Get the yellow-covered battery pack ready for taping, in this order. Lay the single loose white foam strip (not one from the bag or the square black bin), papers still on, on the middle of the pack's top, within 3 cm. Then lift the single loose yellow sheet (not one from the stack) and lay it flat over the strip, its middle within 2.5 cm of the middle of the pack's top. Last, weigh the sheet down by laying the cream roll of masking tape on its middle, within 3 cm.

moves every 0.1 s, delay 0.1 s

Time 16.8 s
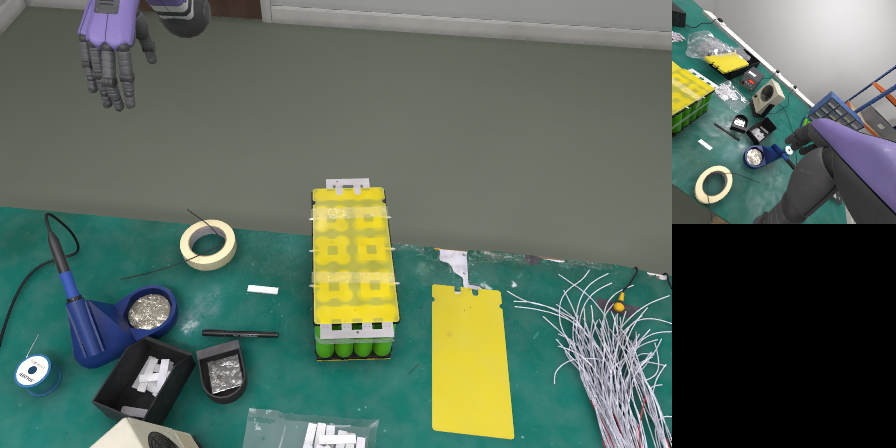C553 R433625413501600499489499401093t515490622i521603619m504605623r487605619l472601598e433643488

hold
Rm500499500
Ri498500500m500485501r500493502l500498501
Ri496500500m500461494r500464501l501481507
Ri495500500m501442477r501442485l504457503
Rm502448466r503438464l509439482
Rm502469470r504460461l509451468
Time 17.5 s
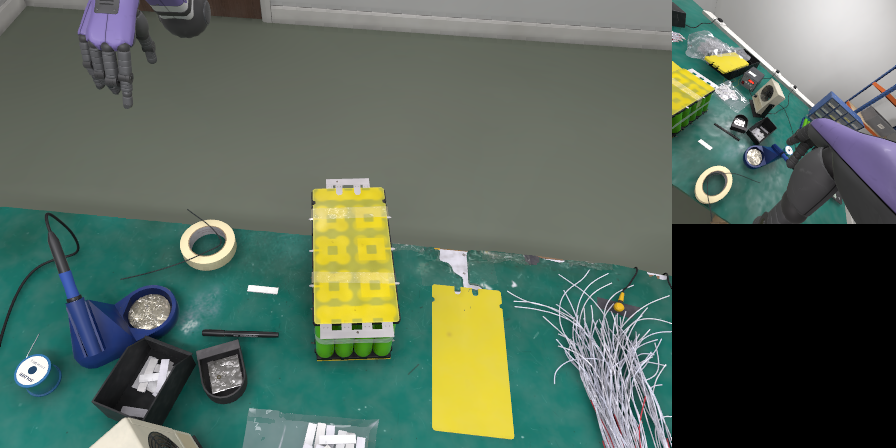C553 R433625413501600499489499401075t515490622i517603619m505556612r487559616l474571605e433643488

Ri499500500m501489483r503483471
Rm501497493r501496487l503492484
Rt500501500i500499500l502498494
R502503497t500509500i499492502r500500497l502499497
R505507491500499499500t500512500i499490503l501500498
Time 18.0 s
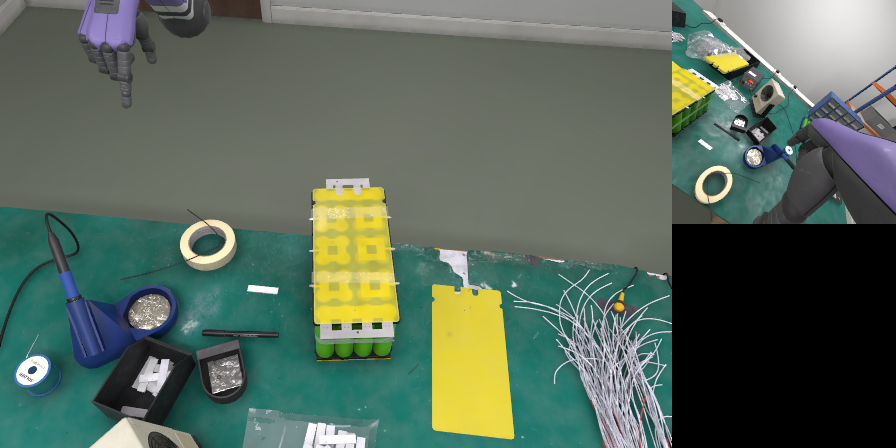C553 R433625413501600499489499401064t515491622i516602619m506537587r491532579l481532572e433643488

R510515482500498498500t500511500i500490503
R514522472500498497500t500509496i500490498
R518530466500498497500t500511489i501486486
R521534463499497496500t500510487i501488483
R522537465499497496500t501510488i501491486
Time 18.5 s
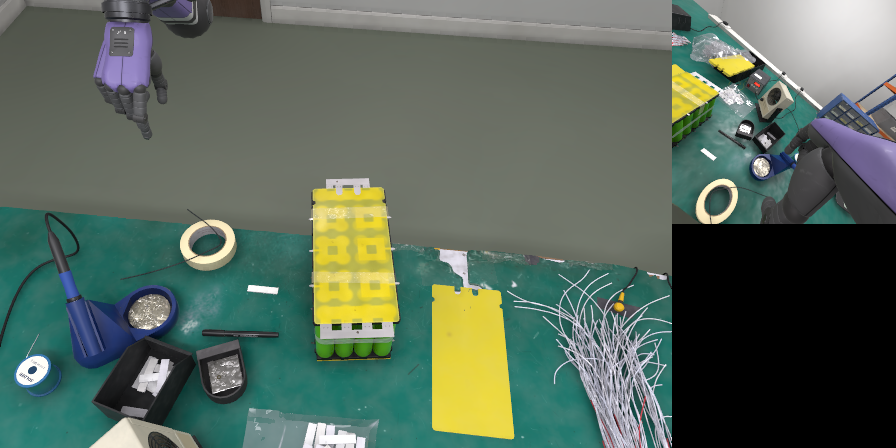C553 R440636400505600500492501400035t515510616i515583615m506536587r491532578l481532571e434643487

R523539467499498497500t501512491i501491494
R523542469499498497500t501512495i501490499
R524544472499498497500t500505499i500497499
R524546476499499497500t501510497i502489496m500499497r500499497l501500497
R523548480t501502499i501497500m499500500r500499500l501500500
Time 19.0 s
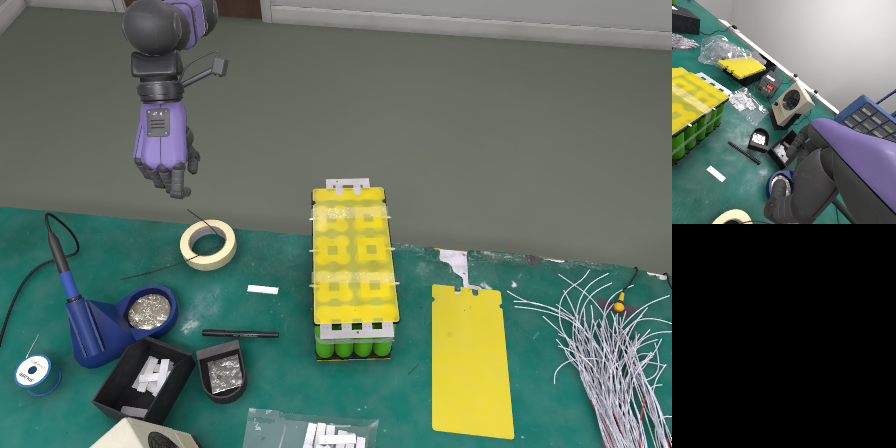C553 R452657384510600500496501400016t516523605i517572605m507536587r491532578l481532571e437643486

R522550484499499499500i500498501m500500501r500500501
R522551487499499499500t500499500i500499501m500500501r500500501
R521551490t501509497i502490496m500499497r500499497l501500498
R521552494t499500500i499500500m500501500r499500500l501500500
R519554498499499501500t500499500i499504501m500501501r500500501
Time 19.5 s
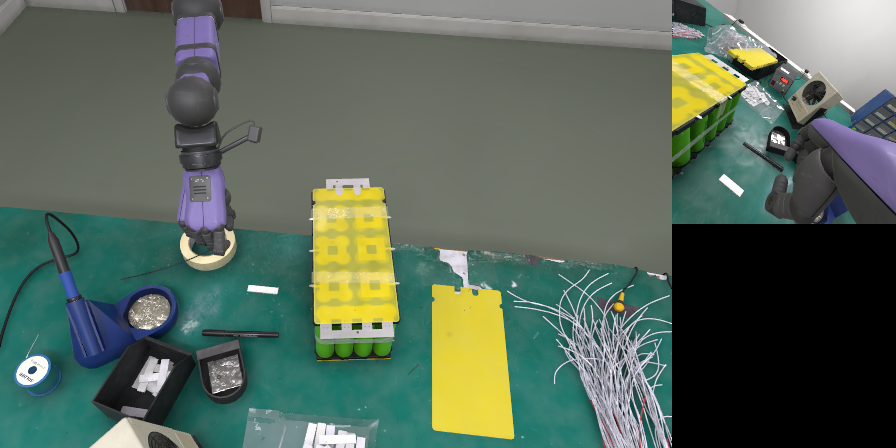C553 R463683376511599500497501400003t518530603i519562603m506535585r491531577l482532569e440642485

R517555501t500496502r500501501
R513554502m500500501
R510551502
R505541501
R502528501
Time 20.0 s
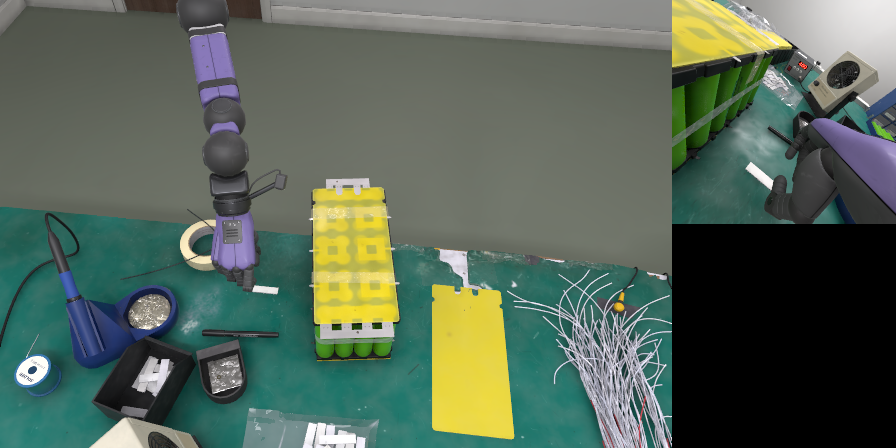C553 R470711376510599500498500400010t518527604i518568605m506537587r491532578l482532570e443641483

R500516500
hold
hold
hold
R500500501
R500501500
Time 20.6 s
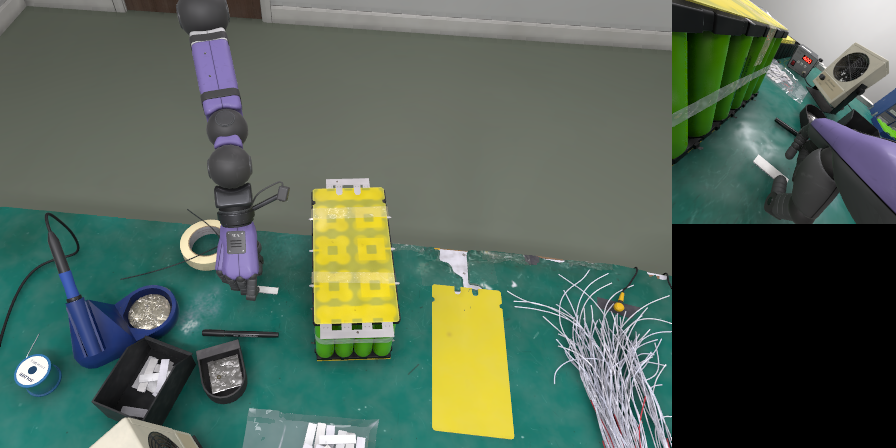C553 R470716376510599499498500400010t518527604i518568605m506537587r491532578l482532570e444640481

R500503500
R500504499
R500505499
R500505499
R500504499
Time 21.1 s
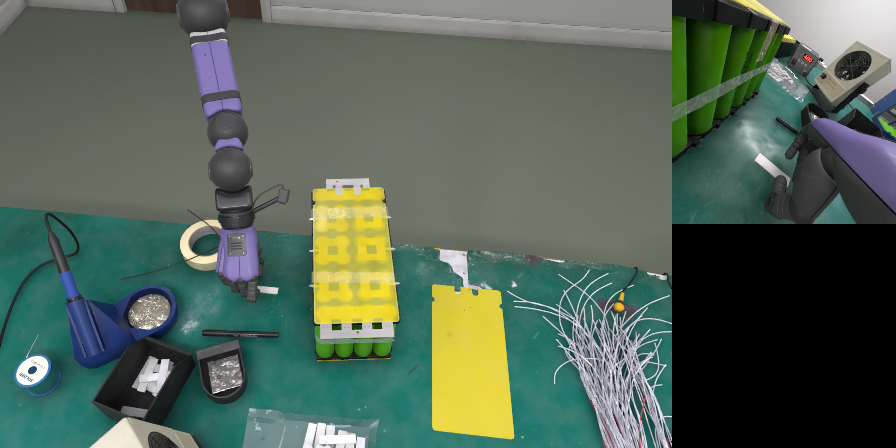C553 R470718376510599499498500400010t518527604i518568605m506537587r491532578l482532570e444640480

R500504500
R500505500
R500504499
R500503499
R500503500
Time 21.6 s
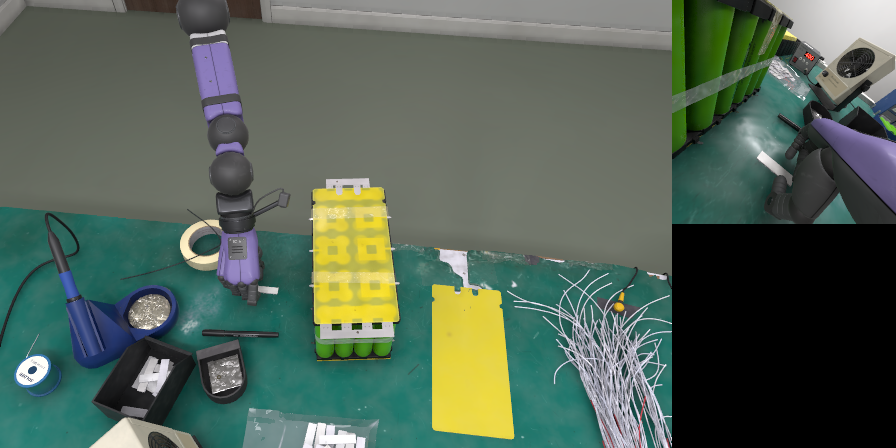C553 R470721376510599499498500400010t518527604i518568605m506537587r491532578l482532570e444639479

R500504501
R500504500
R500504500
R499504500
R500503500
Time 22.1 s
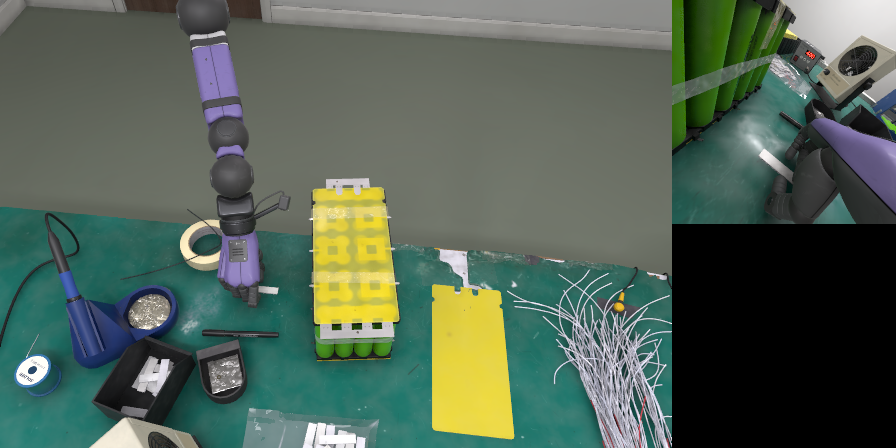C553 R470723376510600499498500400010t518527604i518568605m506537587r491532578l482532570e445639478

R500503500
R500505501
R500500501
Ri500501501
Ri500501501
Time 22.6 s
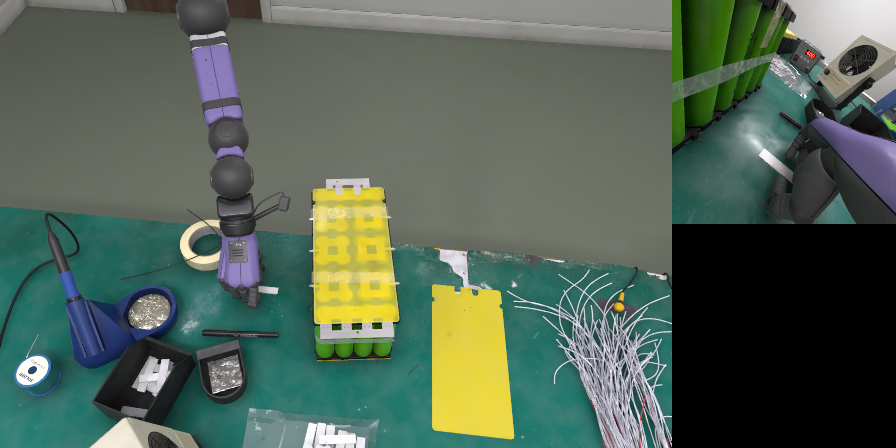C553 R470723376510599499498500400010t518527604i518568605m506536587r491532578l482532570e445638477

hold
R500500500
hold
R500501500t500505500i500496500
hold
R500502501i501495500
R500503501t500502500i501495500
hold
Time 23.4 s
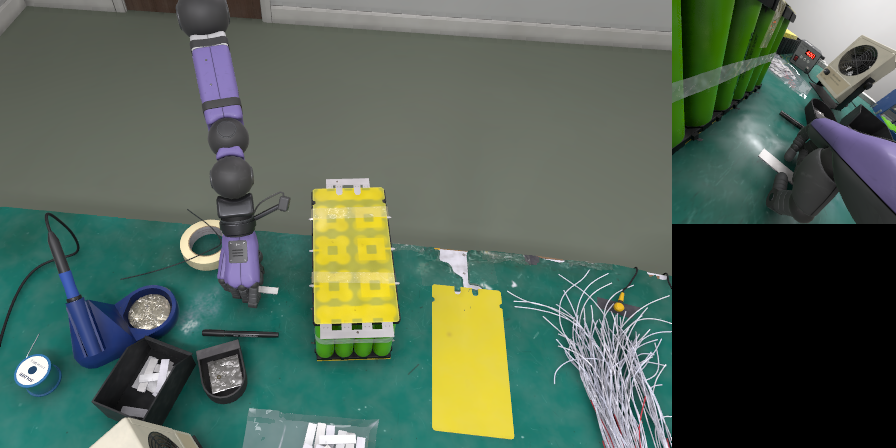C553 R470723375510599499498499400004t518532604i518564605m506536587r491532578l482532570e445639477

Rt500502500i500495499
Rt500503500i500495499
Rt500503500i501495499
Rt500503501i501496499
Rt500501500i500499499
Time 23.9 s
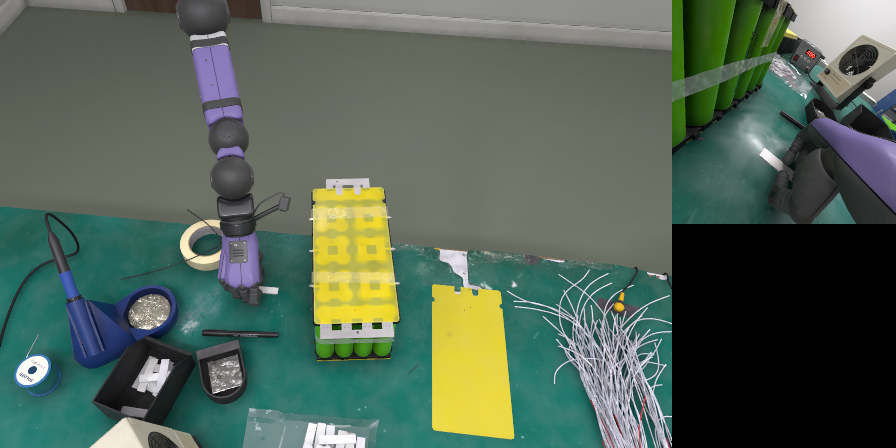C553 R470723375510599499498500400000t518534604i519558604m506536587r491532578l482532570e445638477

Rt500503498i500497498m500499496r500499496l501500498
Rm500498496l502499496
Rm500498496r500499496
Rm500498496r500499496l502499496
Rm500498496r500499496l501499496
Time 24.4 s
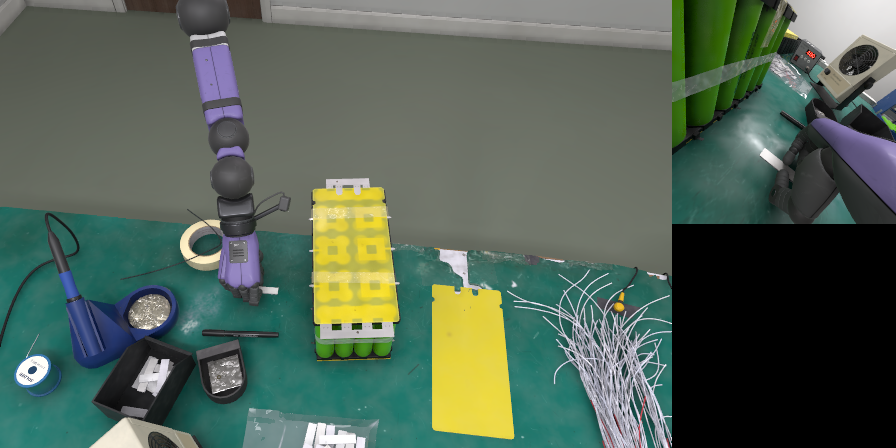C553 R470723376510600499498500400000t518535604i519557603m506535583r492531575l483531567e445638477

R500499500m500499496r500499496
R501493500m500499496r500499496l501500497
R504481500500500501500m500499496r500499496
R508467500501501503500m500499496r500499496l501501498
R512457501501502503500
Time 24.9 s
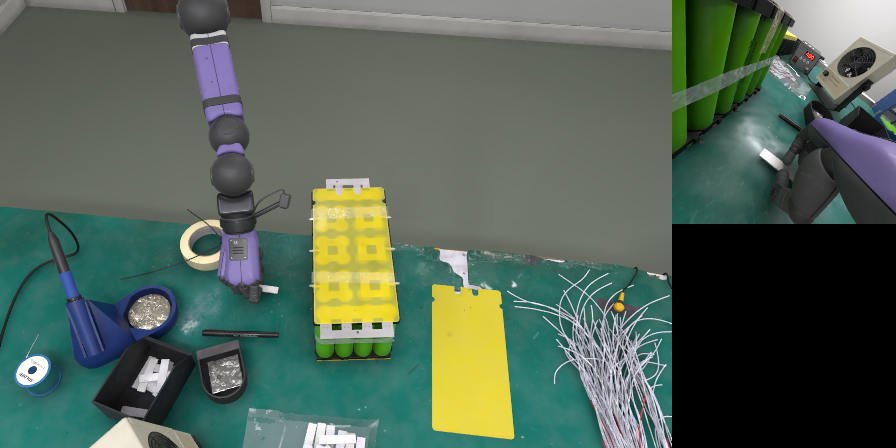C553 R471720376509600499498500400000t518535604i519558604m507533577r492529570l484530561e445639479

R513450500500502503500m500500497r500500496l500501499
R512448501500502504500
R513446500500502504500
R514447499500502504500
R512450500501502504500
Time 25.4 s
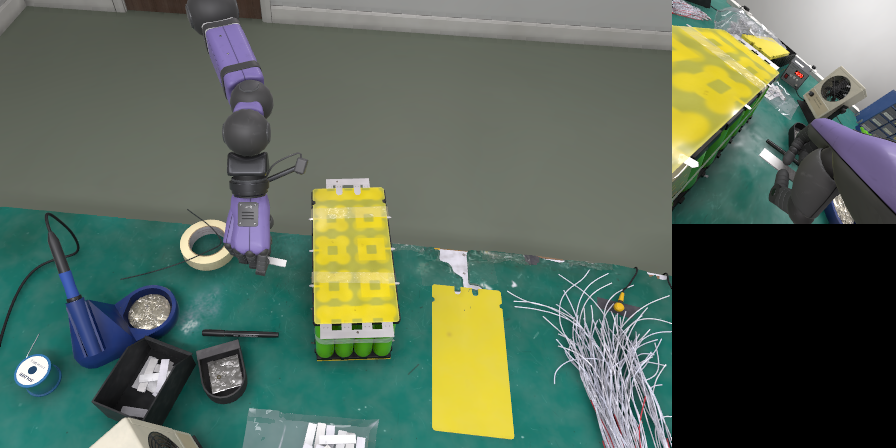C553 R477694377504600500494500400000t518535604i519558604m507533573r492529567l483531559e449640483

R510458500501502503500
R507471500t500501499m500500499r500500497
R504484500501501502500
R501493500
R501497499500500501500
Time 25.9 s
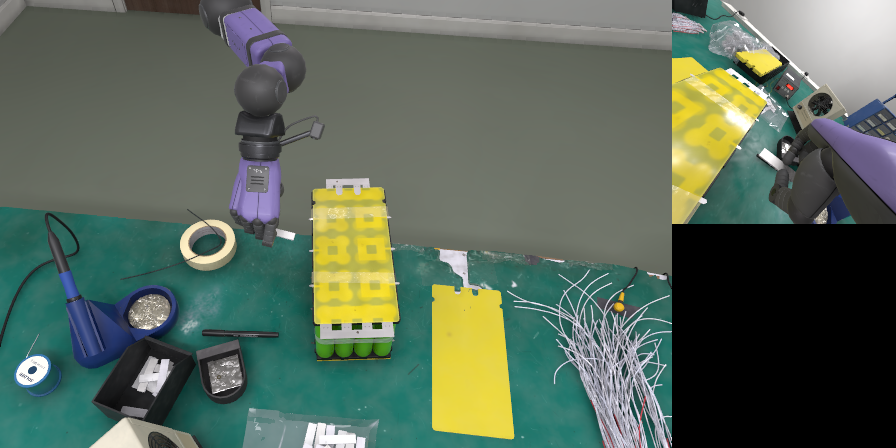C553 R481676378501600500492501400000t518535604i519557604m507533573r492529566l483531559e456637478

R499501500
hold
B500503500
B500514500
B500531500
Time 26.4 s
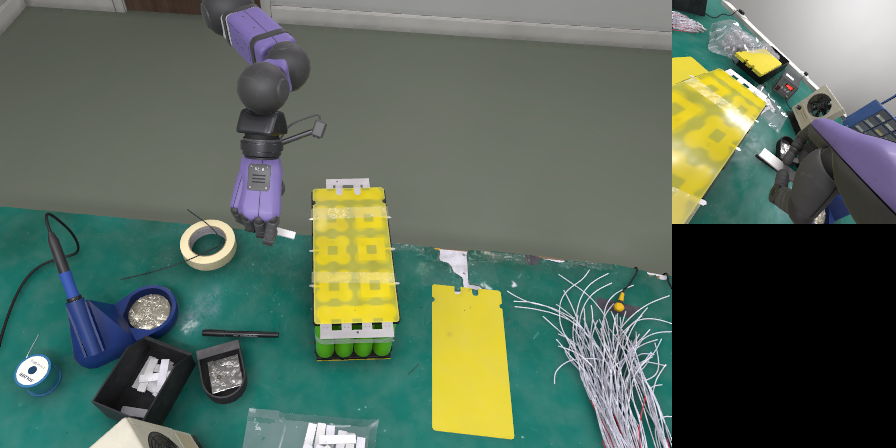C553 R482676377500600500492500400000t518535604i519557604m507533573r492529566l483531559e457636477

B500545500
B500553500
B500552500
B500545500
B500531501
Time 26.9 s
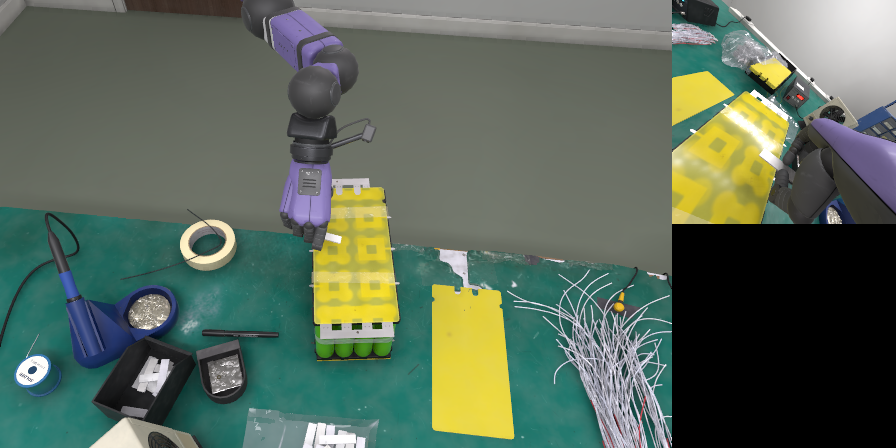C553 R504676375500600500492500400000t518535604i519557604m507533573r492529566l483531559e479636475

hold
Rt499503499i501494497
hold
Rt499503498i501495497
hold
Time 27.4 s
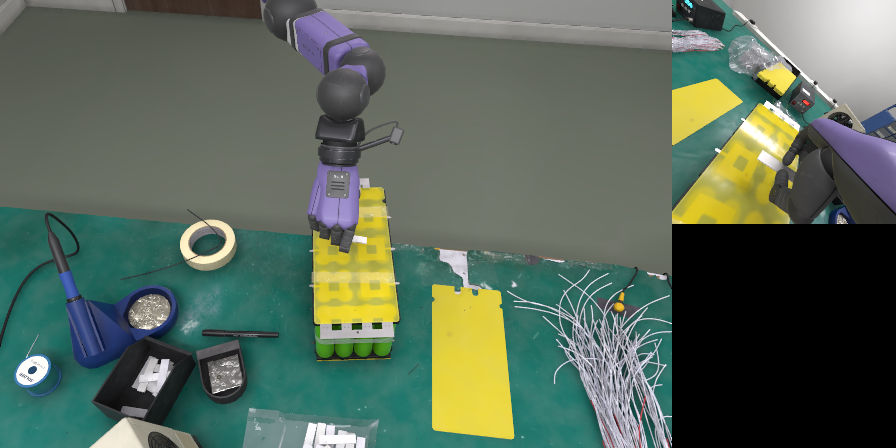C553 R511676374500600500492500400000t518535605i519556603m507533572r492529566l483531559e487636474

hold
hold
R500504500
R500508500
R500514500
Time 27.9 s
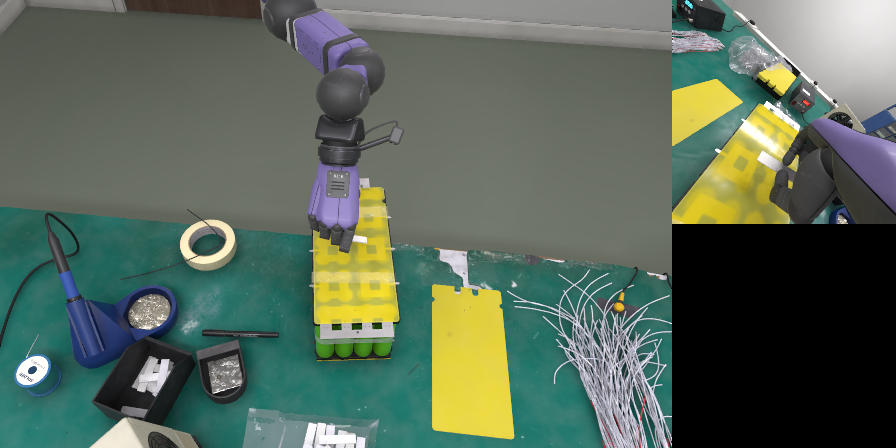C553 R511676374500600500492500400000t517535605i519557603m507533572r492529566l483531559e486636474

R501518500
R501516500
R501511501
R501505500
Rt500504496i501496498
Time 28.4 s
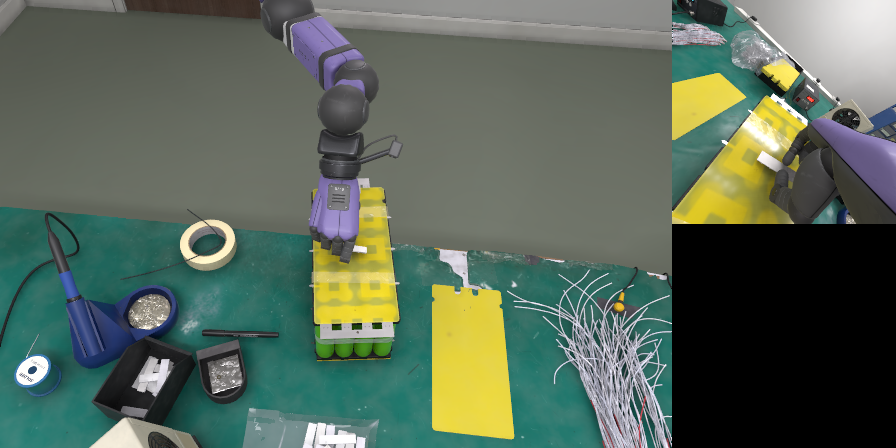C553 R512683374500600501492500400000t517535605i519557603m507533572r492529566l483531559e485637476

hold
hold
hold
hold
hold
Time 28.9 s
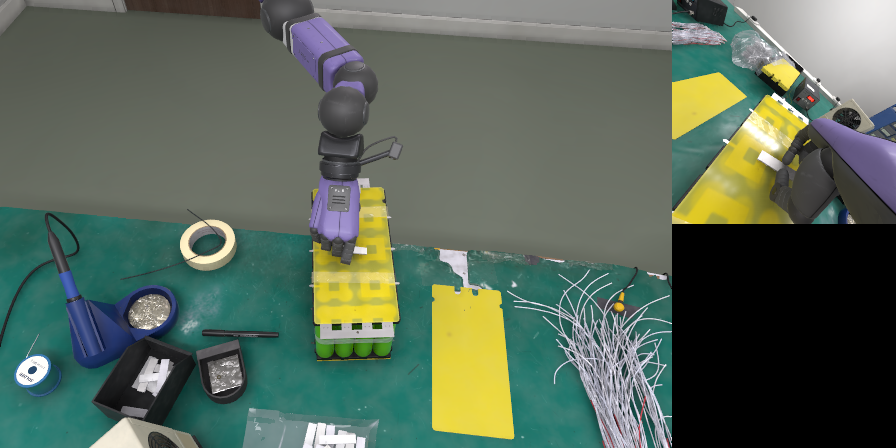C553 R512684374500600500492500400000t518536604i519558604m507533572r492529566l483531559e485637476

R500501500
hold
R500502500
R500503500
R500504500
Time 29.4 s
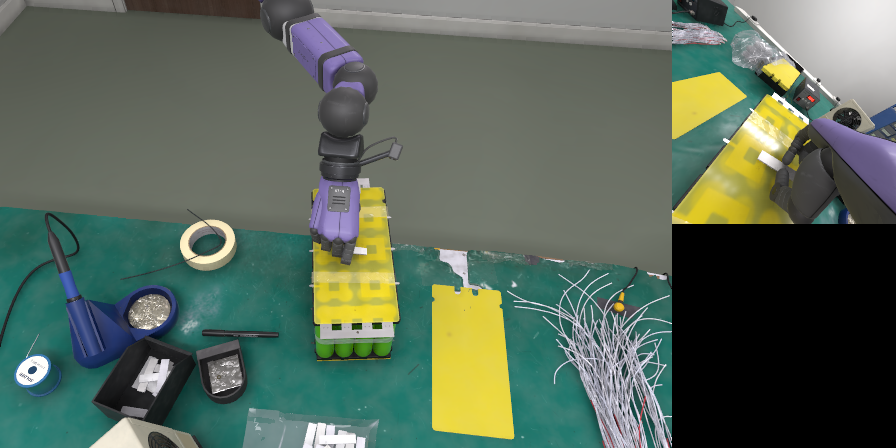C553 R512684374500600500492500400000t518536604i519558604m507533572r492529566l483531559e485637476

R499504500
R500503500
R500503500
R500500500
hold
